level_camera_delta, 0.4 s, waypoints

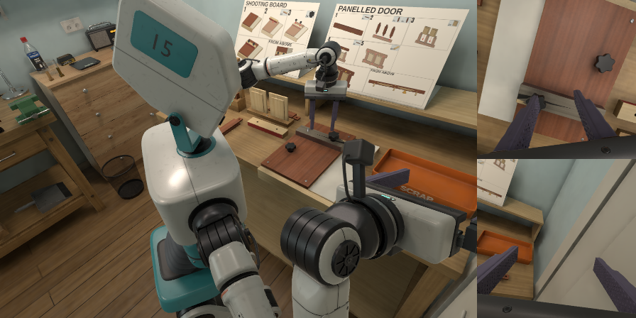R 267 324 265, 84 29 45, 53 -33 -78, 128. L 230 576 812, -1 100 -1, -95 0 30, 58. Base. Camera 1562, -9 65 76, 99 13 0

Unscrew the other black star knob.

R500500500500500500500 L543502503500596499500 B500500500
